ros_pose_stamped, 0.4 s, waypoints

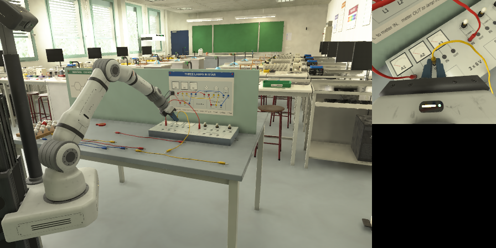R 634 484 92, 59 23 -77, 36 -93 0, 10. Base. Camera 260 -1012 525, 27 92 -29, 96 -29 -3
pose: {position: {x: 0.6343, y: 0.4841, z: 0.0920}, orientation: {x: -0.925, y: -0.172, z: -0.332, w: 0.064}}
gripper: {position: 0.0102}
base: {forward: 0.0000, left: 0.0000, turn_left: 0.000}

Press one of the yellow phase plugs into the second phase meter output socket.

pose: {position: {x: 0.6341, y: 0.4848, z: 0.0885}, orientation: {x: -0.924, y: -0.175, z: -0.333, w: 0.063}}
gripper: {position: 0.0000}
base: {forward: 0.0001, left: 0.0000, turn_left: 0.000}
